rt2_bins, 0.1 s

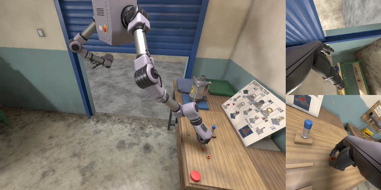R 181 -696 893, 0 0 -100, 25 -97 0, 2, tips 14 34 124, 22 60 126, 5 44 66, -11 40 59, -27 38 54. L -87 464 1054, -83 26 -49, -21 -96 -16, 96, tips 15 12 123, 26 -105 124, 5 -106 125, -16 -106 122, -40 -102 103. Base. Camera -399 -910 1543, 48 69 -54, 83 -56 1

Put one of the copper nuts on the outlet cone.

0 136 142 141 128 128 131 255 128 128 128 128 128 128 128 128 128 128 128 128 128 128 128 128 128 128 128 128 128 0 128 128 128 128 128 128 128 128 128 128 128 128 128 128 128 128 128 128
